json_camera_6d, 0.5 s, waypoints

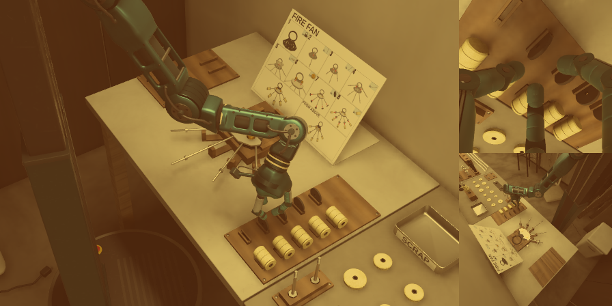R 102 146 1579, -1 70 71, 65 -54 53, 29, tips 0 -22 152, 29 17 153, -12 7 152. Base. Camera 1324, 1 -70 -71
{"arm": {"position": [0.102, 0.146, 1.579], "rotation": [-0.756, -0.474, 0.451, 0.654, -0.535, 0.534], "gripper": 0.029, "thumb": [0.000, -0.022, 0.152], "index": [0.029, 0.017, 0.153], "middle": [-0.012, 0.007, 0.152]}, "base": [0.000, 0.000, 0.000]}

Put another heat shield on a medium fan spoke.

{"arm": {"position": [0.102, 0.157, 1.590], "rotation": [-0.756, -0.474, 0.452, 0.654, -0.535, 0.534], "gripper": 0.029, "thumb": [0.000, -0.022, 0.153], "index": [0.029, 0.017, 0.153], "middle": [-0.012, 0.007, 0.152]}, "base": [0.000, 0.000, 0.000]}
